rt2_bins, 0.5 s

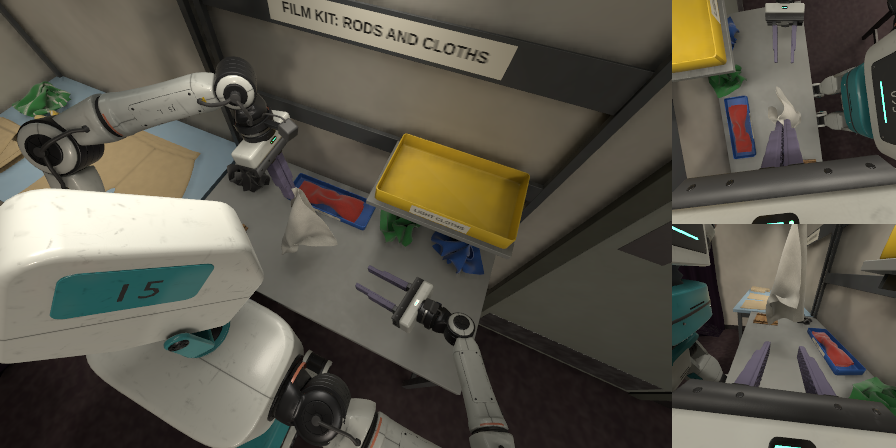R 363 -209 171, 18 95 -26, 98 -19 0, 51. L 391 10 418, 0 -21 -98, -100 2 0, 2. Base. Camera 77 -259 973, 44 22 -87, 43 -90 -1

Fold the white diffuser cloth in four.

0 128 128 128 128 128 128 154 128 128 128 128 128 128 248 128 128 128
